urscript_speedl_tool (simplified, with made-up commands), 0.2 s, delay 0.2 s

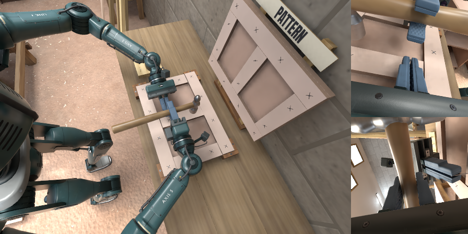R 7 515 285, -31 0 95, 1 100 0, 23. L -1 585 295, 31 41 -86, -94 0 -34, 3. Base. Camera 646, 4 90 43, 100 -5 0

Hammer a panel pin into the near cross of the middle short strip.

right: speedl(in_tool([0.000, 0.000, 0.000, 0.00, 0.00, 0.00]), a=5)
right: rq_move(254)
left: speedl(in_tool([-0.010, -0.001, 0.009, 0.00, 0.00, 0.00]), a=5)
left: rq_move(244)
set_base([0.000, 0.000, 0.00])
